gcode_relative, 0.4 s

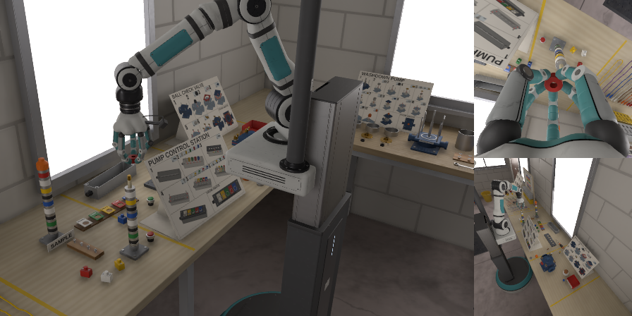R 388 385 1123, 0 0 -100, 52 85 0, 25, tips 0 -20 146, 20 -6 146, 12 17 146, -12 16 146, -18 -6 146. Base. Camera -506 1332 1744, 44 -79 -43, -86 -51 4

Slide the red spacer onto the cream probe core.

G91 G1 X0.8 Y20.1 Z2.2 A-0.1 B-0.1 C0.2 S10.1
M100 (thumb) 1.0 0.9 -0.5
M100 (middle) 0.3 -1.3 0.0
M100 (little) 0.0 0.8 1.0
